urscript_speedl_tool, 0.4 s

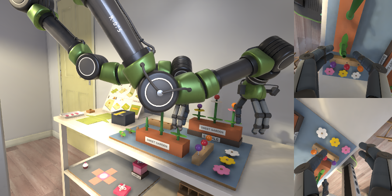R 345 168 536, 0 100 0, 9 0 -100, 79, tips 0 -49 146, 12 47 147, -12 47 147. L 147 215 663, -6 100 4, 53 0 85, 47, tips 0 33 145, 12 -31 147, -12 -31 147. Camera 1114, 0 16 99, 100 -3 0

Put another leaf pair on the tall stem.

speedl(in_tool([0.000, 0.000, 0.000, 0.00, 0.00, 0.00]), a=5) # right
rq_move(94) # right
set_thumb([0.000, 0.000, 0.000]) # right
set_index([0.000, 0.000, 0.000]) # right
set_middle([0.000, 0.000, 0.000]) # right
speedl(in_tool([0.210, 0.039, -0.085, 0.00, -0.01, 0.02]), a=5) # left
rq_move(144) # left
set_thumb([0.000, 0.000, 0.000]) # left
set_index([0.000, 0.000, 0.000]) # left
set_middle([0.000, 0.000, 0.000]) # left
